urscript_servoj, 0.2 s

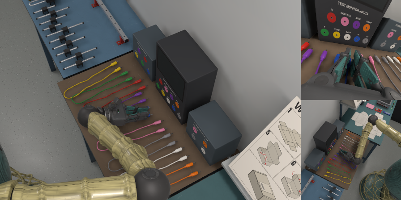R joints 88 25 62 120 9 102 120, 735 -32 31, 92 -23 -30, -24 -97 0, 11. Torso joints 614. Camera 367 -743 1333, 27 48 -83, 87 -49 0
servoj([1.5295, 0.4400, 1.0831, 2.0907, 0.1490, 1.7884, 2.0999])
rq_move(230)
set_torso([0.614])

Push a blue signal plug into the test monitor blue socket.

servoj([1.5709, 0.4840, 1.0770, 2.1061, 0.1391, 1.7049, 2.0698])
rq_move(255)
